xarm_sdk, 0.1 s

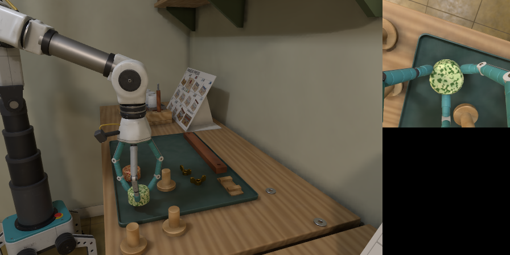R 174 -842 53, 0 0 -100, 54 84 0, 49, tips 0 -30 199, 27 16 199, -27 15 199. Base. Camera -89 -1382 426, 60 74 -32, 78 -63 1
arm.set_servo_cartesian([174.0, -842.2, 53.3, 180.0, 0.1, 147.3])
arm.set_gripper_position(240)
arm.move_thumb(0.0, -30.3, 198.9)
arm.move_index(27.3, 16.1, 199.1)
arm.move_middle(-27.1, 15.4, 199.0)
base.move(0.0, 0.0, 0.0)

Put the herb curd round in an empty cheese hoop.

arm.set_servo_cartesian([198.3, -797.5, 86.2, 179.9, 0.0, 146.8])
arm.set_gripper_position(169)
arm.move_thumb(0.0, -19.8, 196.9)
arm.move_index(14.7, 8.6, 195.8)
arm.move_middle(-13.7, 7.5, 195.6)
base.move(0.1, -0.1, 0.0)
